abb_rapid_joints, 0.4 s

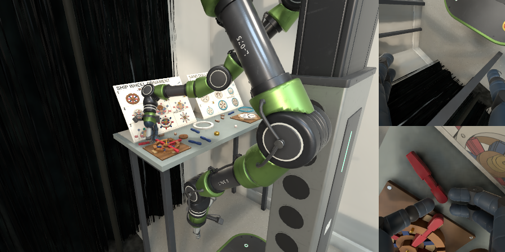R joints -29 37 46 39 -94 74, 550 116 805, 0 0 -100, 70 -72 0, 18, tips 0 -18 129, 12 17 131, -12 17 131. L joints 2 -40 91 1 -43 -71, 177 138 618, 34 -60 -72, -17 71 -68, 126, tips 0 75 145, 12 -74 147, -12 -74 147. Torso joints 641. Base. Camera -269 586 1225, 71 -62 -35, -67 -74 -4
T_ROB_R: MoveAbsJ [-28.8,36.9,46.4,38.5,-94.5,73.9], vmax, fine, tool0;
T_ROB_R: g_MoveTo 17.5;
T_ROB_R: Set_thumb [0.0,-17.9,129.1];
T_ROB_R: Set_index [11.5,16.7,130.6];
T_ROB_R: Set_middle [-11.5,16.7,130.6];
T_ROB_L: MoveAbsJ [1.8,-39.8,91.0,0.7,-42.6,-71.4], vmax, fine, tool0;
T_ROB_L: g_MoveTo 126.1;
T_ROB_L: Set_thumb [0.0,75.2,145.4];
T_ROB_L: Set_index [11.5,-74.1,146.5];
T_ROB_L: Set_middle [-11.5,-74.1,146.5];
Set_torso [641.1];
Set_base [0.0,0.0,0.0];

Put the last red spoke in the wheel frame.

T_ROB_R: MoveAbsJ [-28.8,37.5,43.8,38.4,-92.9,72.6], vmax, fine, tool0;
T_ROB_R: Set_thumb [0.0,-18.2,130.2];
T_ROB_R: Set_index [11.5,16.2,130.7];
T_ROB_R: Set_middle [-11.5,16.7,130.5];
T_ROB_L: MoveAbsJ [1.9,-39.7,91.0,0.7,-42.7,-71.5], vmax, fine, tool0;
Set_base [0.1,0.0,0.0];
